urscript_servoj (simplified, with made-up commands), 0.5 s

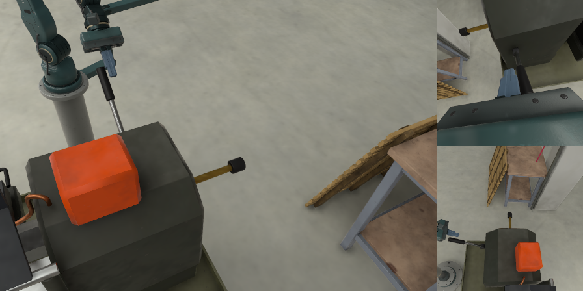R joints -21 -16 133 32 22 19, 356 -14 1155, 67 -27 -70, -37 -93 1, 0. Camera 1121 -510 1808, -40 55 -73, 76 65 7
servoj([-0.3602, -0.2707, 2.3196, 0.5547, 0.3841, 0.3300])
rq_move(255)

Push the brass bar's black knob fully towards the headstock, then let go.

servoj([-0.4158, 0.0776, 2.0557, 0.5797, 0.2899, 0.4044])
